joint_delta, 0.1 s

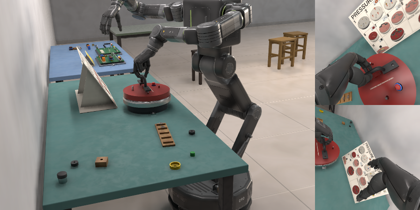R joints 72 83 -46 119 90 -78 16, 394 -347 358, 0 0 -100, 94 34 0, 96, tips 15 -12 123, 21 106 124, 4 106 125, -13 107 122, -28 104 102. L joints 82 20 -93 110 47 -75 75, 430 -37 168, -4 0 -100, -94 35 3, 8, tips 15 -35 124, 25 -58 125, 7 -58 125, -10 -43 56, -22 -42 51. Torso joints 351. Base. Camera 1365 1342 609, -56 -76 -34, -79 61 -5

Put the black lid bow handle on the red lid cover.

Rt500500500i500500500m500500500r500500500l500500500 L496499497499494502502492t502481493i497510496m499509496r500500500l500500500 B500500500
